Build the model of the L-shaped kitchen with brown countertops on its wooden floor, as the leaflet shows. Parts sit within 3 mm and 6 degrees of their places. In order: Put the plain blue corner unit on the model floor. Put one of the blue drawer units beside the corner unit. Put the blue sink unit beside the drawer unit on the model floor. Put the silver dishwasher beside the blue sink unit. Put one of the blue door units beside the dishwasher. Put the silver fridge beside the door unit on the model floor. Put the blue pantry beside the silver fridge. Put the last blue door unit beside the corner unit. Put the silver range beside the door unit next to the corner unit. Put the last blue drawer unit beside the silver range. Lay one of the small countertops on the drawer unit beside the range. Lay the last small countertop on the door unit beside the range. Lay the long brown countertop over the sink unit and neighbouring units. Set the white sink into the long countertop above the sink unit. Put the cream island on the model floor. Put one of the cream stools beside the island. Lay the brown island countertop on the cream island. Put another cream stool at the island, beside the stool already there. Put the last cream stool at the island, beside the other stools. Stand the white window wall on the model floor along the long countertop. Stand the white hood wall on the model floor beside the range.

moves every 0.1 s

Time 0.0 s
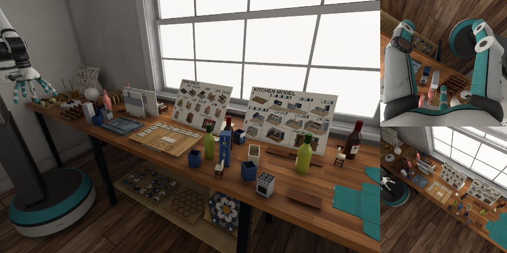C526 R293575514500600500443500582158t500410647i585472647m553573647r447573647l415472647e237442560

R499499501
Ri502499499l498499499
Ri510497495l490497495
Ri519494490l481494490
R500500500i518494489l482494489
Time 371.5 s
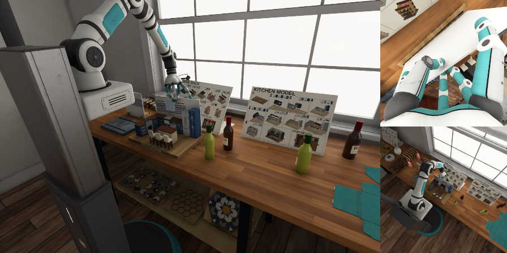C526 R476602545509594468442479421002t500492645i589471645m505508647r494508648l411471645e440471500

R504503497t497524482
R504503497t497524482m483474476
R504503498t497524482
R505501499t497524482r513487489
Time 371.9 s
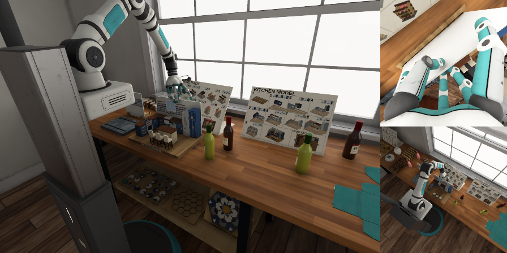C526 R477604545509594468442479421002t500492645i589471645m505508647r494508648l411471645e441472500

R505499500t497524482
R505498501t497524482
R506498501501500499500t497524482
R506499501t497524482
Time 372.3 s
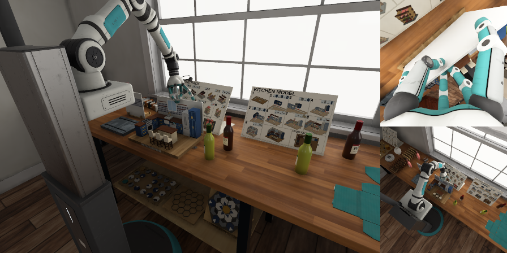C526 R480604545510594468442480421002t500492645i589471645m505508647r494508648l411471645e442473500

R505499501t497524482m483474475
R505498502t497524482
R503498500501500499500t497524482
R499498496t497524482
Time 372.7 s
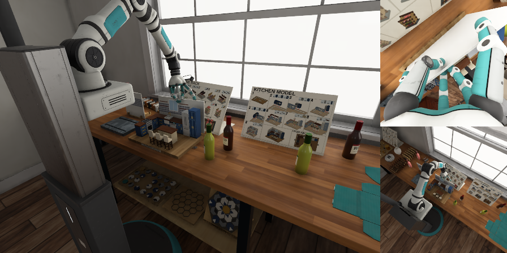C526 R482604546510595469442481421002t500492645i589471645m505507647r494508648l411471645e442473500

R496498494502500499500t497524481
R495498495502500499500t497524481
R495499495502500499500t497524482
R496499495t496524482
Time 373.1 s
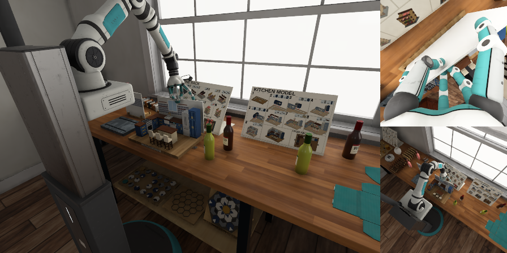C526 R480604545511595471441483421002t500492645i589471645m505507647r494508648l411471645e441471499

R496498494501500498500t496524482
R496498495502500498500t496524482
R495498496t496524482
R494499498501500500500t496524482
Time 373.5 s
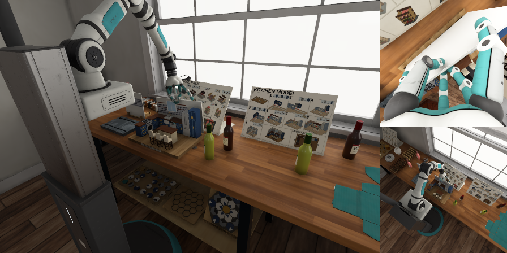C526 R478604543513595473441486421002t500492645i589471645m505507647r494508648l411471645e440468498

R494499499502499500500t496524482
R495498500t496524482r512488490
R495498500501500500500t496524482
R495499501t496524482
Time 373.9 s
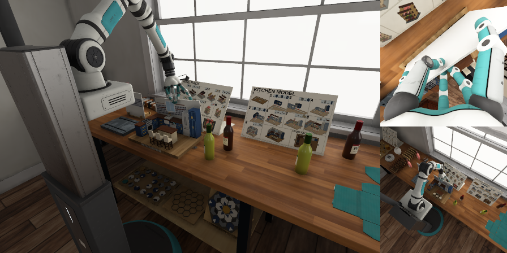C526 R475604544514596475441488420002t500492645i589471645m505508647r494508648l411471645e438467498

R495499501501500501500t496524482
R498500500t496524482
R501502498502500502500t496524482
R503503497502500502500t496524482
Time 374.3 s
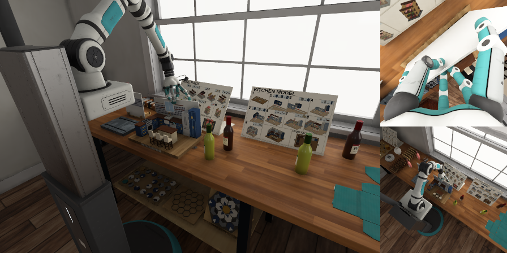C526 R474605545512596477441488420002t500492645i589471645m505508647r494508648l411471645e438467498

R504502496502500502500t496524482
R504502496502500502500t496524482
R504502496501500502500t496524482
R503503496t496524482m483473474
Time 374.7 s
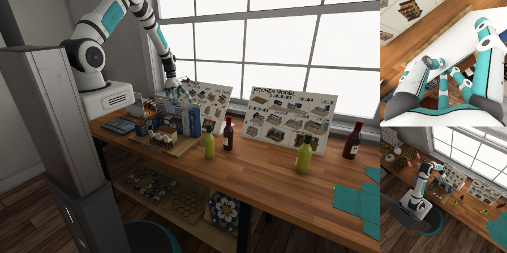C526 R476606543509597479442488420002t500492645i589471645m505508647r494508648l411471645e440468497

R503503496t496524482
R502503496t496524482
R501502497t496524482
Rt496524482
